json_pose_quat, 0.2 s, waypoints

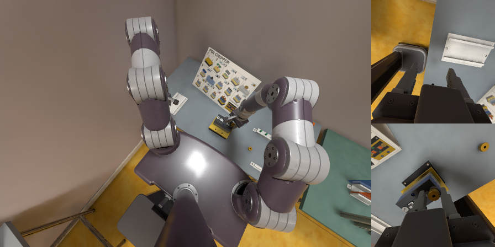R 413 -26 147, 0 1 -100, -46 -89 -1, 34. L 264 387 149, 1 0 -100, 100 0 1, 66. Base. Camera -10 35 916, 31 22 -92, 57 -82 0
{"right": {"position": [0.413, -0.026, 0.147], "rotation": [0.003, -0.972, 0.237, 0.000], "gripper": 0.034}, "left": {"position": [0.264, 0.387, 0.149], "rotation": [0.001, 0.707, 0.707, 0.004], "gripper": 0.066}, "base": [0.000, 0.000, 0.000]}

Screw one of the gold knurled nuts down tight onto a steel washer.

{"right": {"position": [0.412, -0.027, 0.147], "rotation": [0.002, -1.000, 0.009, -0.001]}, "left": {"position": [0.264, 0.386, 0.149]}}
